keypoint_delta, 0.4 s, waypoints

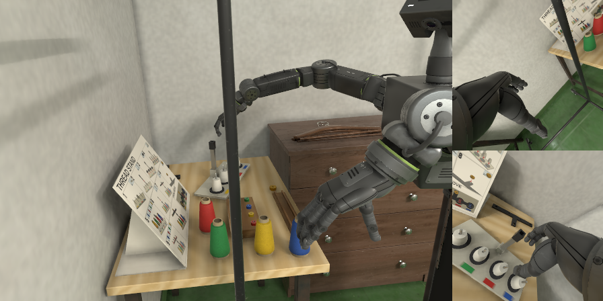R -20 402 1265, 0 100 1, -95 0 30, 51, tips 12 7 105, 20 71 106, 5 71 105, -8 33 55, -18 33 50. L 146 287 395, 0 100 0, 100 0 -10, 81, tips 13 10 103, 18 -89 104, 3 -90 105, -11 -90 102, -24 -88 86. Base. Camera 605, -2 35 94, 100 6 0

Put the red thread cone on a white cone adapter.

R466502336506500501495501495t500500500m500500500r500500500l500500500 L500500500 B500500500
